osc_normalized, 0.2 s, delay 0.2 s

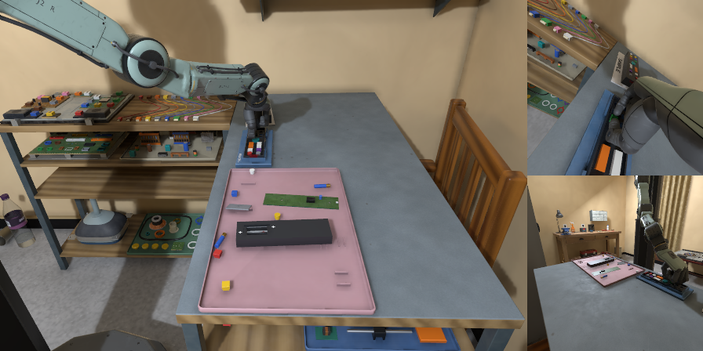R 628 454 827, -5 0 -100, 33 94 -1, 1, tips 23 41 129, 24 70 131, 8 52 83, -13 49 73. Camera 433 -659 1359, 17 84 -52, 98 -22 -3

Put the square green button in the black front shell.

[0.000, 0.000, 0.000, 0.000, 0.000, 0.000, 0.92, 0.000, -0.007, 0.001, 0.000, 0.016, 0.000, 0.000, 0.000, 0.019, 0.000, 0.000, 0.019]
